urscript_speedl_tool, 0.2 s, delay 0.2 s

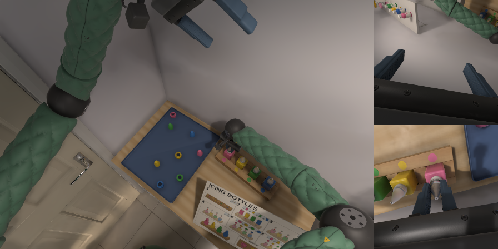R 153 1038 439, 0 100 0, -73 0 68, 18. L 48 256 322, 72 67 -18, -48 68 55, 110. Base. Camera 1169, -5 87 49, 100 6 0

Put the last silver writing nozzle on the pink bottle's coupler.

speedl(in_tool([0.000, -0.001, 0.010, 0.00, 0.01, 0.00]), a=5) # right
rq_move(185) # right
speedl(in_tool([0.001, 0.001, -0.001, 0.00, 0.00, 0.00]), a=5) # left
rq_move(0) # left
set_base([0.000, 0.000, 0.00])
